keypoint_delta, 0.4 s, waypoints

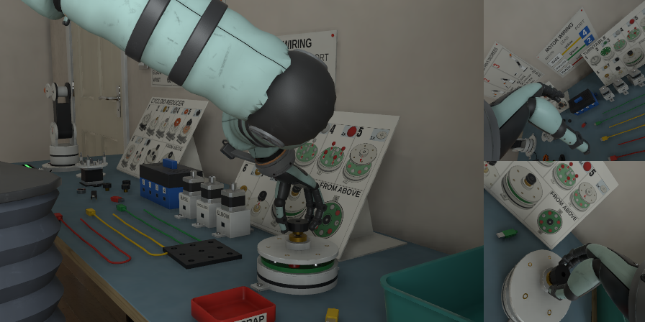R 94 244 852, 0 100 0, 88 0 48, 37, tips 12 14 104, 20 64 106, 5 63 106. L -338 -116 1176, 0 100 0, -65 -1 -76, 81, tips 13 10 103, 18 -89 104, 3 -90 105. Base. Camera 339, 0 16 99, 100 0 0

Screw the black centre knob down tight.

R501500499533499466459501532t500500500i500502500m501501500 L500500500 B500500500
